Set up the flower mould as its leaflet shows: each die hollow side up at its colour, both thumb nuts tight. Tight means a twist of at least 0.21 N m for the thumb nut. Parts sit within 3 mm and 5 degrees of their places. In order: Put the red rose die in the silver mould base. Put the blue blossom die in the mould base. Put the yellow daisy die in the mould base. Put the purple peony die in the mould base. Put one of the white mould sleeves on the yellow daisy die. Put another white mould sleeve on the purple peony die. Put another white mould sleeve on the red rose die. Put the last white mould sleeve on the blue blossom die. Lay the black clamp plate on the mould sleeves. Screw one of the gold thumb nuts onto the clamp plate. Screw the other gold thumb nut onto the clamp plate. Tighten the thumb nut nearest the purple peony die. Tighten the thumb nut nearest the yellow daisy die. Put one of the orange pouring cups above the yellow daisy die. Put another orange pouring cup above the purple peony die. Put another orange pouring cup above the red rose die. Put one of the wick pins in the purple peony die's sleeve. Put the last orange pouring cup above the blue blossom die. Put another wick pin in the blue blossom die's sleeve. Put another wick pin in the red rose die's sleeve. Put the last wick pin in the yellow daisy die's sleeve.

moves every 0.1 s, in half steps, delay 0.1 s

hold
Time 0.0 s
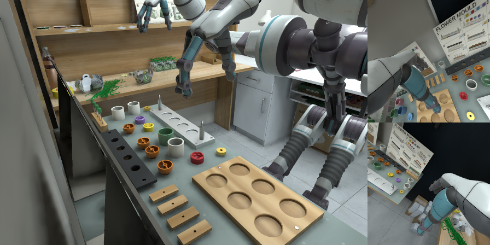C527 R470524535501600500421501438119t521486652i530630654m506630655e548546608 L515537370500600500578500562119t522514652i530370654m506370654e617510309

hold
Li501500500m501500500
Li503500500m502500500
Li503500500m503500500
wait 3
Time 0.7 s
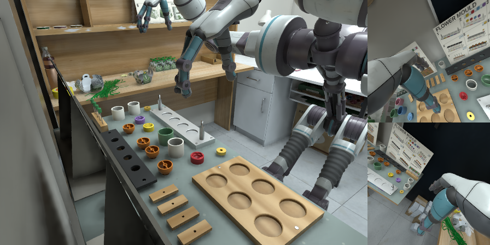C527 R470524535501600500421501438119t521486652i530630654m506630655e548546608 L515537370500600500578500562119t522514652i534371654m509370654e617510309

Li501500500
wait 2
Ri501500500m501500500
Ri503500500m502500500
Rm503500500
Ri502501500
hold
Ri501500500
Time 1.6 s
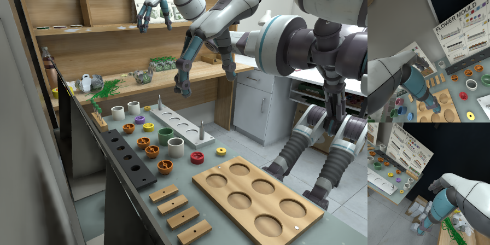C527 R470524535501600500421501438119t521486652i533630654m509630655e548546608 L515537370500600500578500562119t522514652i534371654m509370654e617510309

hold
Ri500497501 Li500501500
R503504490t500503501i500494501m500496500 L505504498500510500500t500497501i500507501m500504500
R507510477500498500500t500507501i500491501m500493500 L514512493500524500500t500493501i500510501m500507500
R514518453t500510501i500490500m500490500 L527524486500534500500t500490501i500511500m500510500
R521526433t500510501i500490500m500490500 L541534480500538500500t500490500i500510500m500511500
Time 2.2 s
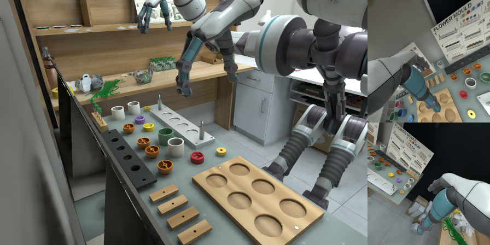C527 R470525532501600500422501438111t521492653i533621655m509625654e548546608 L516539369501600499585500553110t522508653i534380655m509375654e622514306

R525532415500498500500t500510500i500490500m500489500 L550540475500538500500t500490500i500510500m500511500
R528538405t500510500i500490500m500489500e486490493 L558544472502538501500t500490500i500510500m500511500e593546467
R528540400500498500500t500510500i500490500m500489500e481486493 L563544470502538501500t500489500i500510500m500510500
R531542399500498500500t500510500i500490500m500489500 L566542469500538500500t500489500i500510500m500511500
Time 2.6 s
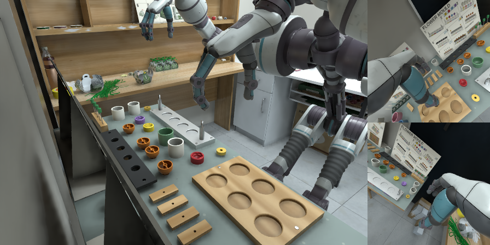C527 R475532514501600501423501437084t522505653i533608655m509611654e544544607 L527547364500600499596500528084t522495653i534393655m509389654e641523299

R530540397t500511500i500490500m500489500 L564536469500538500500t500489500i500505500m500511500
R529540398497496501500t500510500i500496500m500495500 L560532471501538498500t500490500i500505500m500505500
R529540398t500503500i500496500m500495500 L547528476503536499500t500497500i500504500m500505500
R529538398t500502500m500496500 L532524484503532499500t500498500m500504500
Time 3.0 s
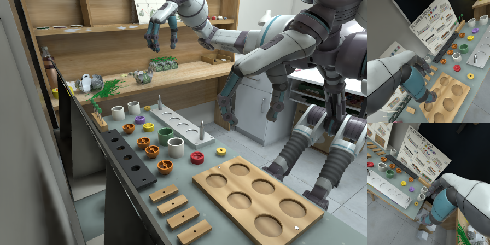C527 R482541493500600501424501435062t521517654i533598655m509600655e536542602 L540554358500600498600500501061t522482653i534401655m509400654e659532296

R530536397498498499500t500498500i500499500m501500500 L518518491502522501500t500499500m500502500
R530536397t500506499i500497499m500498499 L506510496500510500500t500491499i500505499m500504499
R530534397t500501500i500500499m500499500 Lt500498500i500501500m500501500
R530534397500496500500t500502500i500499500 Lt500496500i500502500m500503500
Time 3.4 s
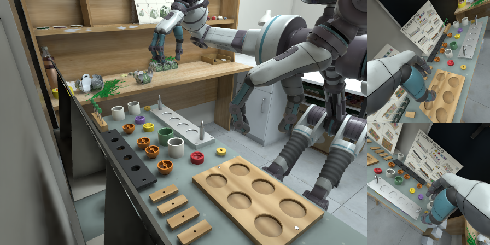C527 R488548472501600501424501435057t522519653i533595654m509597654e522537592 L543557357499600499599500488052t522478653i534406654m509405654e663534296

R530534397i500501500 Lt499503500i500498500m500499500
R530532395497498501500e424480423 L501500498m500499500
R530532397497498501500i500501500e423486415 Li500498500
R531532397e425488406 Lt500501500
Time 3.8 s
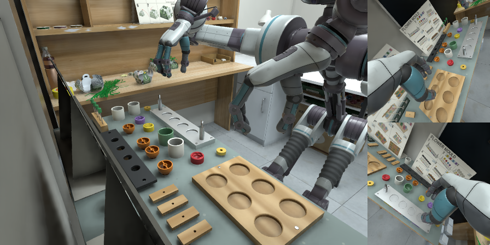C527 R494555450500600501425501434056t522519653i533596654m509596655e506532576 L543557357500600499599500488055t521480653i534404654m509404654e663535296

R532530396e426486400
R532530396497496501500e431488394
R530532395e439494391
R530534397e444494385 L500500500
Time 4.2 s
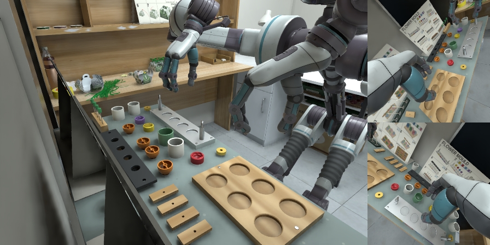C527 R500561429500600500427500432057t522519653i533596654m509596655e491530554 L543557357500600499599500488056t521480653i534404654m509404654e663534296

R530536397500498500500e449496385
R531540399e455504385
R529548403498498499500e466512386
R527558407497498501500e474502397
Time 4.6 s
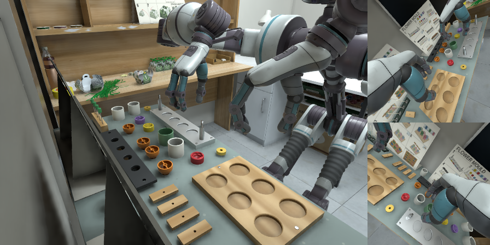C527 R506570408501600501427501431057t522519653i533596654m509596655e482530529 L543557357500600499599500488056t521480653i534404654m509404654e663534296

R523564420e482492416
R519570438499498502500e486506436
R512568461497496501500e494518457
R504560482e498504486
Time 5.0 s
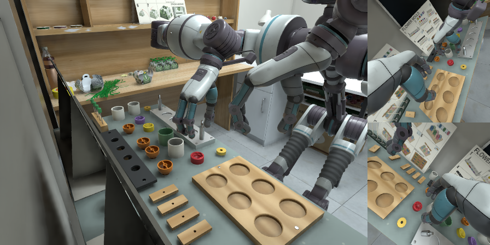C527 R511583392500600501428501430057t522519653i533596654m509596655e479531514 L543557357500600499599500488056t521480653i534404654m509404654e663534296

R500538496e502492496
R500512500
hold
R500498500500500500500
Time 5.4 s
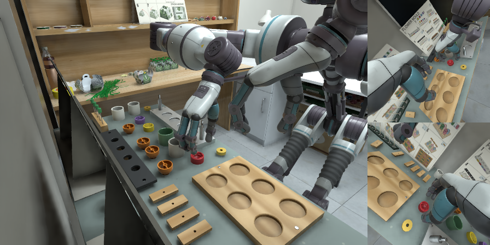C527 R511590391500600500429500430057t522519653i533596654m509596655e479530514 L543557357500600499599500488056t521480653i534404654m509404654e663534296

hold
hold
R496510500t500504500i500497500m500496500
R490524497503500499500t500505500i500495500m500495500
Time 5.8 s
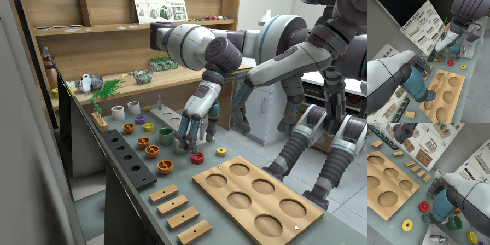C527 R511590391500600500429500429056t522519653i533596654m509596655e479530514 L543557357500600499599500488056t521480653i534404654m509404654e663534296

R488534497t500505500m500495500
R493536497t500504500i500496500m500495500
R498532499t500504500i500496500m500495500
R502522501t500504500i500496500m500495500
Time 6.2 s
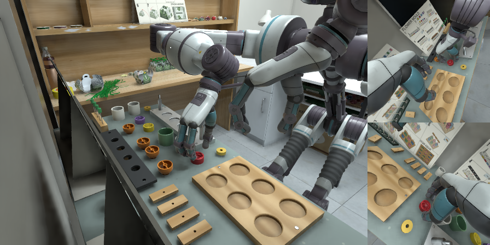C527 R510597390500600501429501429044t522525653i533590654m509589655e478533513 L543557357500600499599500488056t521480653i534404654m509404654e663534296

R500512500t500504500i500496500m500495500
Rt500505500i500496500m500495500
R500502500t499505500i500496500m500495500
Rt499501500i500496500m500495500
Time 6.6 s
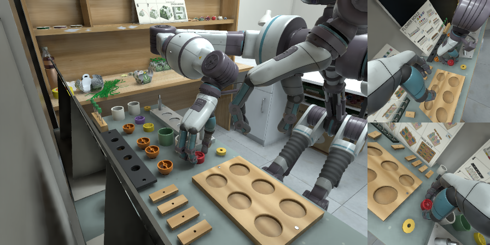C527 R510599390500600501429501430034t522530654i533586654m509583655e478533513 L543557357500600499599500488056t521480653i534404654m509404654e663534296

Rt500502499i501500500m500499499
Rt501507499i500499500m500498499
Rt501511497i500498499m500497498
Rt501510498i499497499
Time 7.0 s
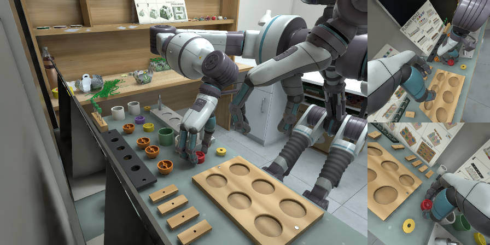C527 R510599390500600501429501429033t522531653i534585655m509583655e478534513 L543557357500600499599500488056t521480653i534404654m509404654e663534296

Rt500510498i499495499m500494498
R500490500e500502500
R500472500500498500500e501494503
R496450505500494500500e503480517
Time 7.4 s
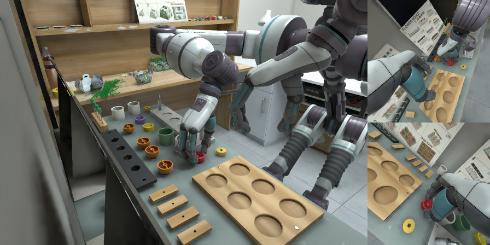C527 R510598390500600501429501429032t522531653i534584654m509582654e478533513 L543557357500600499599500488056t521480653i534404654m509404654e663535296

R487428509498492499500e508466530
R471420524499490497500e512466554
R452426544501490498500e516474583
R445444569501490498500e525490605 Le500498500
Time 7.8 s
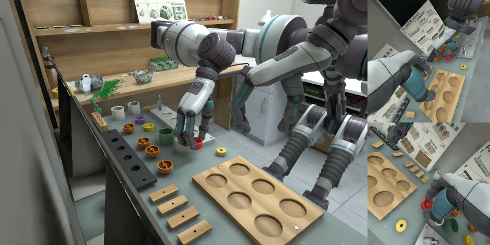C527 R506584394501600501434501425032t522531653i534584654m509582654e481527524 L543557357500600499599500488056t521480653i534404654m509404654e663534296

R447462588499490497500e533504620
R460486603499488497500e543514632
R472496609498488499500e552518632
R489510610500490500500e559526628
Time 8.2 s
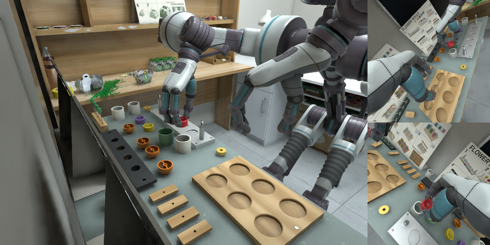C527 R496577412502600500440501420032t522531653i534584654m509582654e489529550 L543557357500600499599500488056t521480653i534404654m509404654e663534296

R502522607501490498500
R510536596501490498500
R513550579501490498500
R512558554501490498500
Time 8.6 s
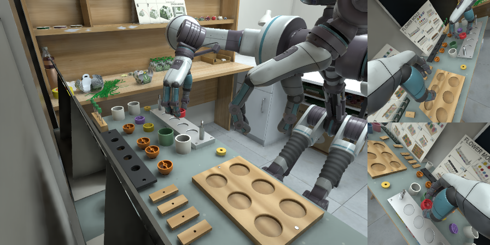C527 R497582433502600500446501416032t522531653i534584654m509582654e503535573 L543557357500600499599500488056t521480653i534404654m509404654e663534296

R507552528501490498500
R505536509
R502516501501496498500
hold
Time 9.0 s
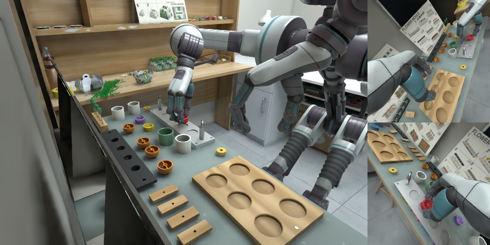C527 R499592439503600500451501413032t522531653i534584654m509582654e506537577 L543557357500600499599500488056t521480653i534404654m509404654e663534296

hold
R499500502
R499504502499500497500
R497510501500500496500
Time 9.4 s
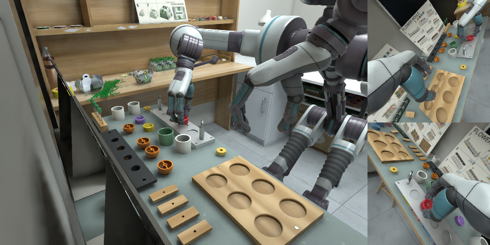C527 R499592439504600500451502413032t522531653i534584654m509582654e506537577 L543557357500600499599500488056t521480653i534404654m509404654e663534296

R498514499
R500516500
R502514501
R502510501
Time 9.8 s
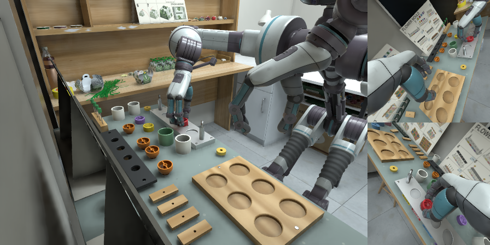C527 R498595439505600500452503413032t522531653i534584654m509582654e506538577 L543557357500600499599500488056t521480653i534404654m509404654e663534296

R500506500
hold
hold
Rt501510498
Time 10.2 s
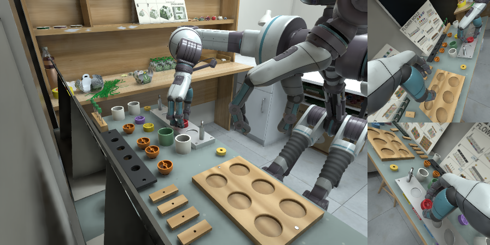C527 R498596439505600500451503413032t522531653i534584654m509582654e506538577 L543557357500600499599500488056t521480653i534404654m509404654e663534296

Rt501507499i500497499m500496499 L501502498
R500498500t500502500i500499500m500499500 L505510489500494500500
R500496500t499500500i500501500m500501500 L511522477501486498500
Rt500499500 L521536461501480498500
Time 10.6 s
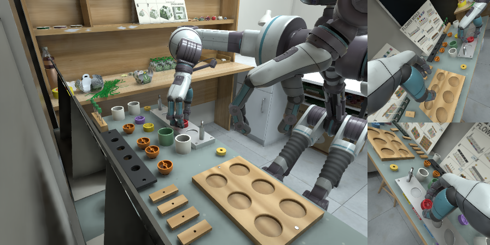C527 R498596439505600500451503413033t522530653i534585655m509583655e506538577 L543558355500600499600500491056t521480653i534404654m509404654e665535296

Ri500501500m500501500 L527548449500480500500
Rt500499500i500501500m500501500 L531558435500480500500e571518505
R501498498t500497500i500503500m500503500 L535562428500480500500
R500490500t500494500i500507500m500509500 L538562425500480500500
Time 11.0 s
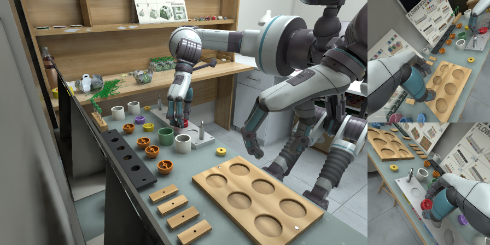C527 R498595439505600500452503413036t522529653i534586655m509584655e506537577 L549569344501600499600499505056t521480653i534404654m509404654e678539297

R500480500t500491500i500509500m500511500 L539560423500480500500
R499456502500498500500e503500499 L539552419499480502500
R498436504500496500500 L540546417499480502500e572510517
R493416510500494500500 L540542421500480500500e563502517
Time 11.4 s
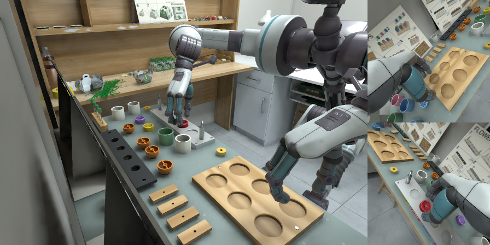C527 R498589439505600500452502412054t522521653i534595655m509595655e507537578 L557580328500600500598500519056t521480653i534404654m509404654e693543300

R487404518501492503500 L536534429500480500500
R474406532501490503500 L528532447498482499500
R461416544500490500500 L516528466498484499500
R450432558500492500500 L505518485
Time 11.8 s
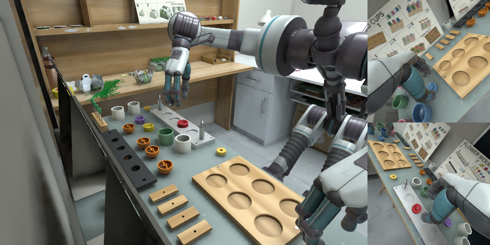C527 R495570444503600500458501409056t522520653i534596655m509596655e510535581 L564588314500600500595500532056t521480653i534404654m509404654e701544302

R443446568502492501500 L500506496500496500500
R438460574502492501500
R435472575500492500500
R432482578500492500500
